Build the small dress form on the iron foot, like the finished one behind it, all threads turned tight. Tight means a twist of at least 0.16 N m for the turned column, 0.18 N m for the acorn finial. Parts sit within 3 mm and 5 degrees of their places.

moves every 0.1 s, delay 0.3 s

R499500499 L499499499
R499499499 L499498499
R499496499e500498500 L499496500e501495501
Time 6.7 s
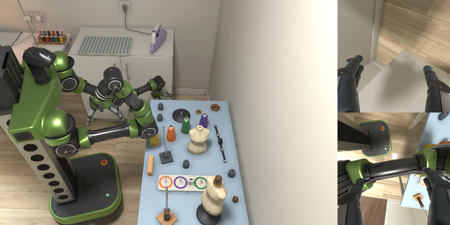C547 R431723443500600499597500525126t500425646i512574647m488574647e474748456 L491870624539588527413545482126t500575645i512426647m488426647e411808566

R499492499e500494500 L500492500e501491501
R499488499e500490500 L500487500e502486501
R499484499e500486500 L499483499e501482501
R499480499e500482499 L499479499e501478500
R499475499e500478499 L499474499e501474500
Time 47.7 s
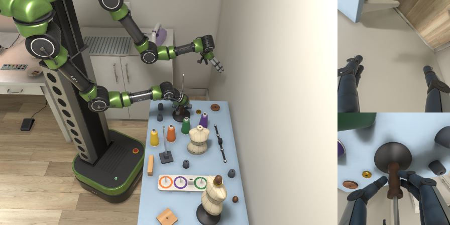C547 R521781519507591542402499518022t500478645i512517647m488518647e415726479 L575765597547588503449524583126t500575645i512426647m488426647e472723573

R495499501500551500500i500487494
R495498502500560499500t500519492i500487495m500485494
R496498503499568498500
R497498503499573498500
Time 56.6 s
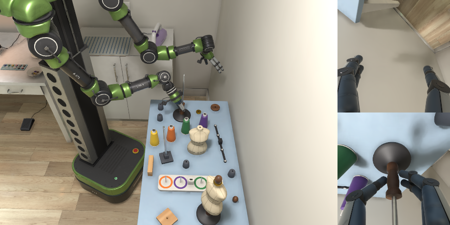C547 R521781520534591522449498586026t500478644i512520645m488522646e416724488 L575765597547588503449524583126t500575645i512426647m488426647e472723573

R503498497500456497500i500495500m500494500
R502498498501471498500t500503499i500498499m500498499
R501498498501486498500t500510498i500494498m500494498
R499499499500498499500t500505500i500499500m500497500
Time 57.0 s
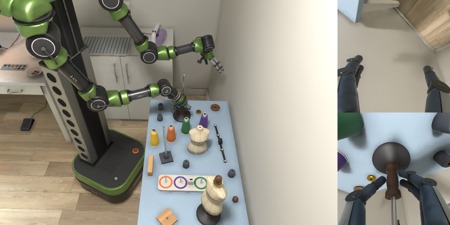C547 R521781520513591539406498535027t500474646i512518647m488519647e413726481 L575765597547588503449524583126t500575645i512426647m488426647e472723573

R497499500500514500500t500503500i500500501
R496500500500530500500t500503499i500496499m500497499
R495500501500545500500t500511496i500489496m500490496
R495499501500555499500t500515494i500487495m500488495
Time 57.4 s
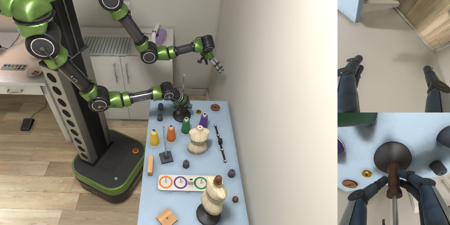C547 R522781519509591541402500522019t500480645i512516647m488516647e415726480 L575765597547588503449524583126t500575645i512426647m488426647e472723573

R496499502499564499500i500490496
R496498502499570499500t500517493i500489495m500489495
R497498503499575498500t500519492i500488495m500487495
R497498504499577498500m500487494
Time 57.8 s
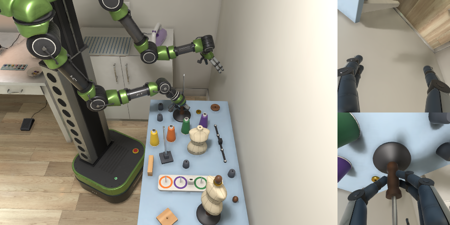C547 R521781520527591532426498567016t500480645i512513646m488514646e412727483 L575765597547588503449524583126t500575645i512426647m488426647e472723573

R498498504498575499500
R499498504498572499500
R499497503498559500500
R498497501499541500500t500517493
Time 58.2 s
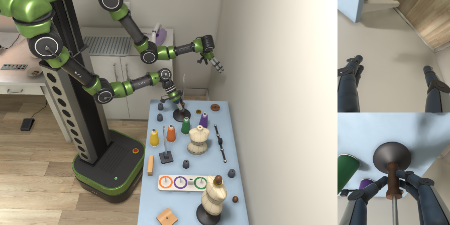C547 R521781520542591507487498599015t500481644i512513646m488514646e418723491 L575765597547588503449524583126t500575645i512426647m488426647e472723573

R498497500t500508497i500494498m500494498
R497497499500506501500t500499500i500499500m500499500
R497497499500486501500t500498500i500501500m500501500
R497498497500465501500t500498500i500503500m500502500
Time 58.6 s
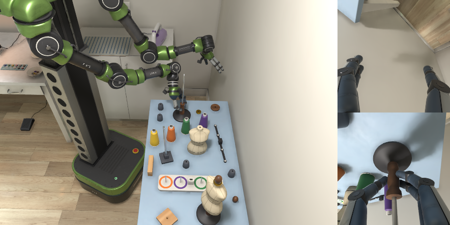C547 R521781520538590480547500588016t500481644i512513646m488514646e436707504 L575765597547588503449524583126t500575645i512426647m488426647e472723573

R497499496500447500500t500497500i500504500m500504500
R497499494500434500500t500497500m500504500
R498499494499428499500
R499498494499425499500i500505500m500505500
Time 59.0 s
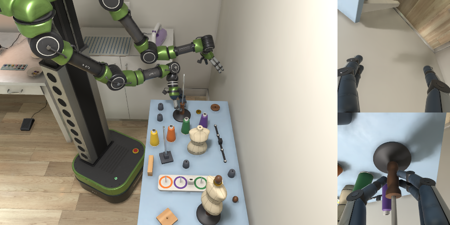C547 R521781520541591491523499597022t500477645i512516646m488516646e429715499 L575765597547588503449524583126t500575645i512426647m488426647e472723573

R500498495499426499500t500500501i500505500
R501498495500429499500m500504500
R502498496500434498500t500505500i500496500m500496500
R503498496501440498500t500505500i500496500m500496500
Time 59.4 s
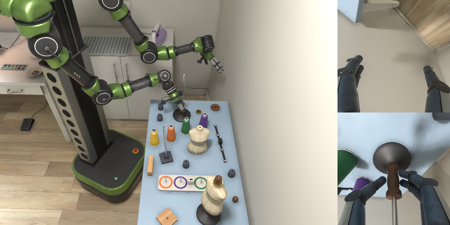C547 R521781520534591523447498585029t500475645i512521646m488522646e414725486 L575765597547588503449524583126t500575645i512426647m488426647e472723573

R503498497501450497500t500499500i500496500m500496500
R503498498501465498500t500499500i500496500m500496500
Ri500496500m500496500
R500498499500494499500t500505499i500498500m500498500
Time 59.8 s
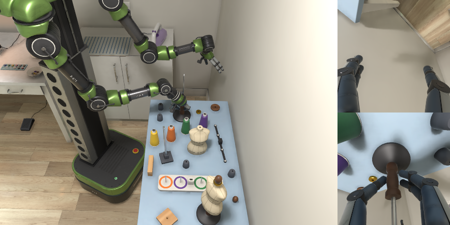C547 R521781519513591540406498534024t500477645i512519646m488519646e414726480 L575765597547588503449524583126t500575645i512426647m488426647e472723573

R498499499500508499500t500513496i500494497m500494497
R496499500500524500500t500519493i500488495m500489495
R495500501500539500500t500519492i500486494m500486494
R495499501500551500500t500519492i500486495
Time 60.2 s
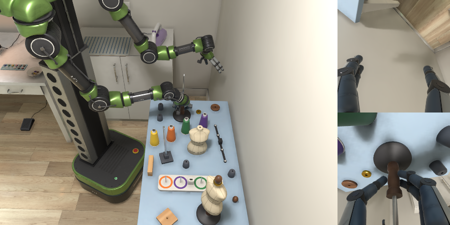C547 R522781519508591542402500519020t500479645i512517647m488516646e416725479 L575765597547588503449524583126t500575645i512426647m488426647e472723573

R495498502500560499500
R495498502499568499500
R496498503499573498500
R497498504499576498500
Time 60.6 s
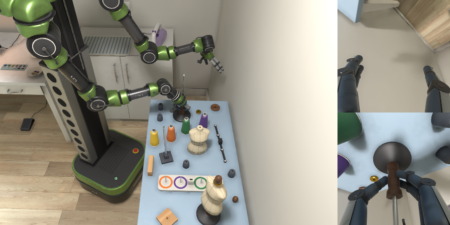C547 R521781520525591534421498562015t500481644i512514645m488514645e412727482 L575765597547588503449524583126t500575645i512426647m488426647e472723573

R498498504498577498500
R499498504498574499500
R500497504498566499500
R499497502498548500500
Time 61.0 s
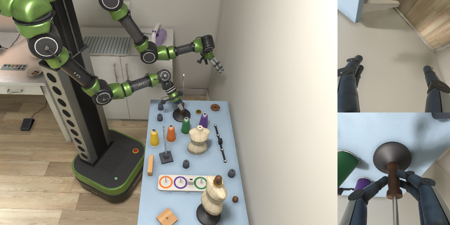C547 R521781520541591507488498599015t500482644i512514645m488514645e420721492 L575765597547588503449524583126t500575645i512426647m488426647e472723573

R499497501499531500500
hold
hold
R498497500500503500500
